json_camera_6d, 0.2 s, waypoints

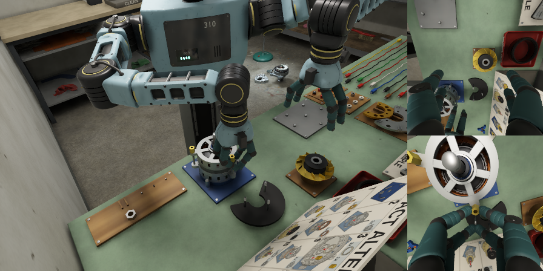R 79 66 667, 9 76 65, 94 -27 19, 7, tips 19 -11 129, 19 13 130, -19 5 128, -19 -5 128. L 266 -61 639, 9 75 65, 58 49 -65, 108, tips 19 62 132, 19 -62 131, -19 -62 131, -19 63 131. Base. Camera 611, -9 -76 -65
{"right": {"position": [0.079, 0.066, 0.667], "rotation": [-0.317, -0.594, 0.739, 0.944, -0.272, 0.187], "gripper": 0.007, "thumb": [0.019, -0.011, 0.129], "index": [0.019, 0.013, 0.130], "middle": [-0.019, 0.005, 0.128], "ring": [-0.019, -0.005, 0.128]}, "left": {"position": [0.266, -0.061, 0.639], "rotation": [0.807, -0.438, 0.396, 0.583, 0.489, -0.648], "gripper": 0.108, "thumb": [0.019, 0.062, 0.132], "index": [0.019, -0.062, 0.131], "middle": [-0.019, -0.062, 0.131], "ring": [-0.019, 0.063, 0.131]}, "base": [0.000, 0.000, 0.000]}

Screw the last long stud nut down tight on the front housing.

{"right": {"position": [0.079, 0.065, 0.667], "rotation": [-0.314, -0.596, 0.739, 0.945, -0.269, 0.185], "gripper": 0.013, "thumb": [0.019, -0.015, 0.129], "index": [0.019, 0.017, 0.130], "middle": [-0.019, 0.009, 0.128], "ring": [-0.019, -0.009, 0.128]}, "left": {"position": [0.266, -0.061, 0.639], "rotation": [0.807, -0.438, 0.396, 0.583, 0.490, -0.648], "gripper": 0.109, "thumb": [0.019, 0.062, 0.131], "index": [0.019, -0.063, 0.131], "middle": [-0.019, -0.063, 0.132], "ring": [-0.019, 0.063, 0.132]}, "base": [0.000, 0.000, 0.000]}
